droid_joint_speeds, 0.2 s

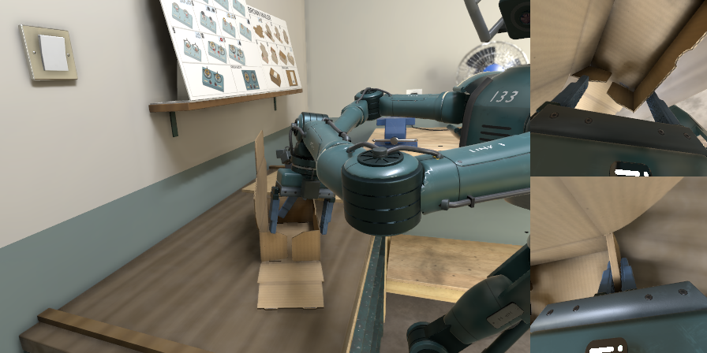R joints 94 36 -107 105 -124 61 -108, 546 -113 836, 55 8 -83, 17 -98 2, 10. L joints 83 23 -80 97 74 -99 7, 477 68 872, 17 7 -98, -89 -41 -18, 101. Torso joints 295. Base. Camera 373 729 1165, 24 -94 -26, -97 -23 -7

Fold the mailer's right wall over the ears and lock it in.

[-0.16, 0.01, -0.06, 0.01, -0.39, -0.10, 0.23, 0.93, 0.00, 0.00, 0.00, -0.01, 0.00, 0.00, -0.01, 0.11, -0.002, 0.000, 0.000, 0.00]
